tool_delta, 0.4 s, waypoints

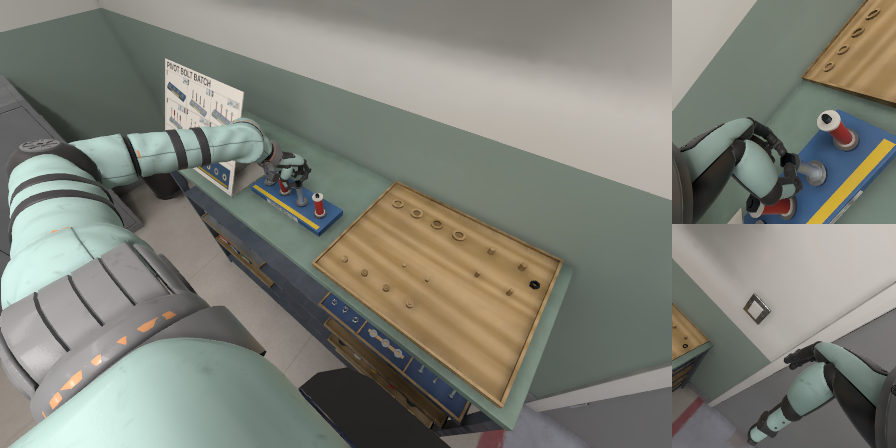R 506 75 -24, 0 100 0, 64 0 76, 81, tips 13 -10 103, 18 89 104, 3 90 105. L -129 490 541, -1 100 -1, -71 -2 -71, 6, tips 15 -25 90, 16 -51 91, 5 -36 56. Base. Head 40 47. Camera 582, -4 77 63, 100 6 0

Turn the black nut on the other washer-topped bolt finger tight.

R501500500500500500500 L500499501501500596494t501494498i501506497m500499497 B500500500
